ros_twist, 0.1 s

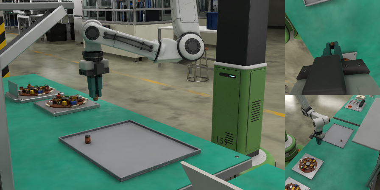R 617 -93 92, 0 0 -100, 100 -2 0, 14. Base. Camera 1264 1003 411, -60 -76 -25, -78 62 -1

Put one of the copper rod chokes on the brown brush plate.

twist: {linear: {x: -0.051, y: -0.233, z: 0.007}, angular: {x: 0.00, y: 0.00, z: 0.00}}
gripper: {position: 0.000}
cmd_vel: {linear: {x: 0.000, y: 0.000}, angular: {z: 0.00}}
